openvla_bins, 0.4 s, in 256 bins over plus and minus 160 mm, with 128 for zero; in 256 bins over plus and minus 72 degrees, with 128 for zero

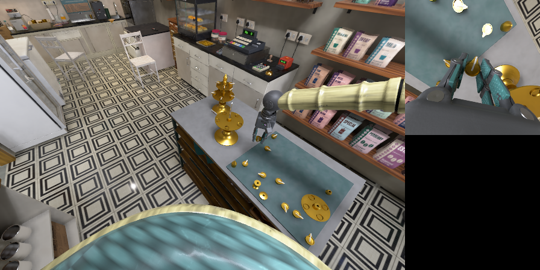R 299 12 809, 0 67 74, -92 -28 26, 29. Base. Camera 1642, 0 -67 -74

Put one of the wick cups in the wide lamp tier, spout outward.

66 92 139 128 124 125 57 128 128 128
